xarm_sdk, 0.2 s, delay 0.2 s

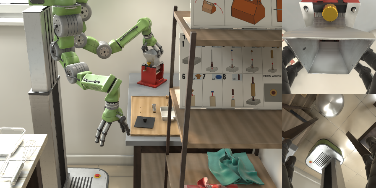R 315 -492 87, 0 0 -100, -76 -65 0, 126, tips 18 -74 147, 18 74 147, -18 74 147, -18 -74 147. L 525 403 219, 26 40 -88, -84 54 -1, 84, tips 19 51 147, 18 -49 147, -18 -55 147, -18 54 147. Base. Camera 429 -1801 869, 1 92 -40, 100 0 2
right.set_servo_cartesian([315.4, -492.4, 87.1, 180.0, -0.3, -49.5])
right.set_gripper_position(850)
right.move_thumb(18.4, -73.9, 146.7)
right.move_index(18.4, 73.7, 146.7)
right.move_middle(-18.4, 73.7, 146.7)
right.move_ring(-18.4, -73.7, 146.7)
left.set_servo_cartesian([525.5, 402.9, 218.7, -179.6, 28.8, -122.4])
left.set_gripper_position(568)
left.move_thumb(18.6, 51.2, 147.0)
left.move_index(18.4, -49.1, 146.7)
left.move_middle(-18.4, -54.8, 146.8)
left.move_ring(-18.4, 54.4, 146.8)
base.move(0.0, 0.0, 0.0)

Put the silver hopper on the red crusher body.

right.set_servo_cartesian([315.3, -492.7, 87.0, 180.1, -0.3, -49.5])
right.move_index(18.4, 73.6, 146.7)
right.move_middle(-18.4, 73.6, 146.7)
right.move_ring(-18.4, -73.6, 146.7)
left.set_servo_cartesian([525.0, 402.6, 217.2, -179.7, 28.7, -122.4])
left.set_gripper_position(555)
left.move_thumb(18.6, 52.1, 147.0)
left.move_index(18.4, -49.3, 146.7)
left.move_middle(-18.4, -55.5, 147.3)
left.move_ring(-18.4, 55.0, 147.3)
base.move(0.0, 0.1, 0.0)
